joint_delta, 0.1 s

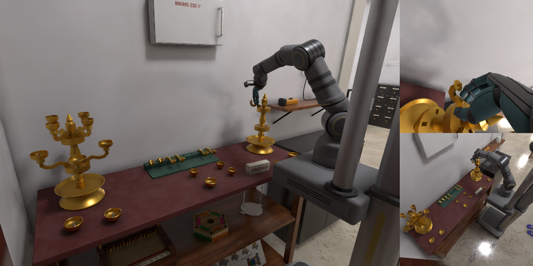R joints -42 27 -56 94 -5 39 31, 555 -95 278, -6 -14 -99, 81 -58 4, 20, tips 13 25 104, 20 58 105, 5 57 105. Torso joints 561. Base. Camera -349 845 523, 80 -51 -32, -53 -85 1

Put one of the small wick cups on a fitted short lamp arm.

R501491493484493519496501t500499500i499499500m500500501 B500500500
